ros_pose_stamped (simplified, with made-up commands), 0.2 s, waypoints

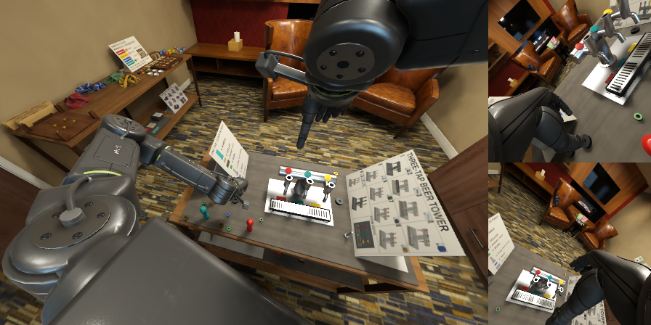R 407 57 569, 0 0 -100, 100 0 0, 81, tips 13 -10 103, 18 89 104, 3 90 105, -11 90 102, -24 88 86. L 402 210 174, 1 0 -100, -100 -3 -1, 22, tips 13 -15 104, 13 -64 105, 5 -36 62, -8 -34 56, -18 -33 50. Base. Camera 120 40 774, 56 32 -77, 49 -87 0
right_pose: {position: {x: 0.4074, y: 0.0567, z: 0.5693}, orientation: {x: -0.707, y: -0.707, z: 0.001, w: 0.001}}
right_gripper: {position: 0.0806}
right_thumb: {thumb_x: 0.0125, thumb_y: -0.0104, thumb_z: 0.1033}
right_index: {index_x: 0.0178, index_y: 0.0890, index_z: 0.1043}
right_middle: {middle_x: 0.0033, middle_y: 0.0896, middle_z: 0.1053}
right_ring: {ring_x: -0.0105, ring_y: 0.0899, ring_z: 0.1022}
right_little: {little_x: -0.0236, little_y: 0.0879, little_z: 0.0858}
left_pose: {position: {x: 0.4018, y: 0.2103, z: 0.1743}, orientation: {x: -0.719, y: 0.695, z: -0.003, w: 0.002}}
left_gripper: {position: 0.0225}
left_thumb: {thumb_x: 0.0125, thumb_y: -0.0151, thumb_z: 0.1044}
left_index: {index_x: 0.0130, index_y: -0.0641, index_z: 0.1050}
left_middle: {middle_x: 0.0054, middle_y: -0.0363, middle_z: 0.0624}
left_ring: {ring_x: -0.0080, ring_y: -0.0341, ring_z: 0.0555}
left_little: {little_x: -0.0179, little_y: -0.0330, little_z: 0.0499}
base: {forward: 0.0000, left: 0.0000, turn_left: 0.000}

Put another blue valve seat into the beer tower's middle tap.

right_pose: {position: {x: 0.4073, y: 0.0567, z: 0.5693}, orientation: {x: -0.707, y: -0.707, z: 0.001, w: 0.000}}
left_pose: {position: {x: 0.3636, y: 0.2457, z: 0.1276}, orientation: {x: -0.737, y: 0.676, z: 0.001, w: 0.002}}
left_thumb: {thumb_x: 0.0131, thumb_y: -0.0149, thumb_z: 0.1044}
left_middle: {middle_x: 0.0055, middle_y: -0.0364, middle_z: 0.0618}
left_ring: {ring_x: -0.0080, ring_y: -0.0341, ring_z: 0.0556}
left_little: {little_x: -0.0178, little_y: -0.0331, little_z: 0.0499}
